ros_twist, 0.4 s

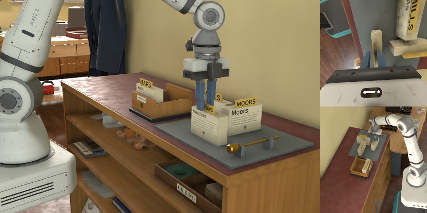R 437 -295 101, 0 0 -100, 98 -20 0, 20. Base. Camera -255 -933 354, 62 74 -27, 76 -65 0

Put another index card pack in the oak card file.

twist: {linear: {x: 0.000, y: -0.001, z: -0.001}, angular: {x: 0.00, y: 0.00, z: 0.00}}
gripper: {position: 0.000}
cmd_vel: {linear: {x: 0.000, y: 0.000}, angular: {z: 0.000}}
